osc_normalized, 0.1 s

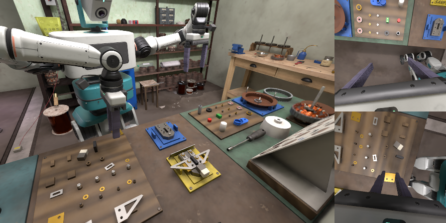R 375 -117 82, -3 -10 -99, -99 16 1, 37. L 315 401 219, 0 0 -100, 0 -100 0, 128. Base. Camera 832 -282 444, -62 59 -52, 68 74 2

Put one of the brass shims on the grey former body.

[0.056, 0.163, -0.006, 0.039, -0.011, -0.019, 0.57, 0.000, 0.000, 0.000, 0.000, 0.000, 0.000, -1.00, 0.000, 0.000, 0.000]
